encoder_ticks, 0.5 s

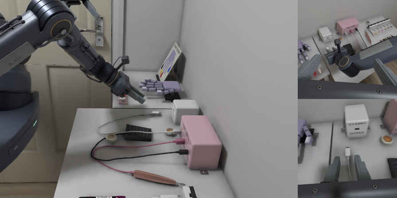R joints -43 72 14 80 75 -53 116, 526 228 78, 79 11 -60, 14 -99 0, 29. L joints 1 -38 -9 123 14 54 132, 315 252 366, 68 -41 -61, -46 -88 7, 110. Torso joints 491. Camera 564 -756 572, -1 89 -45, 100 4 6
1563,2870,2210,2964,2900,1444,3370,29,2056,1620,1949,3444,2207,2658,3555,110,491

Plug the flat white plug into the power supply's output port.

1577,2904,2201,2918,2889,1466,3357,29,2056,1620,1949,3444,2207,2658,3554,110,491
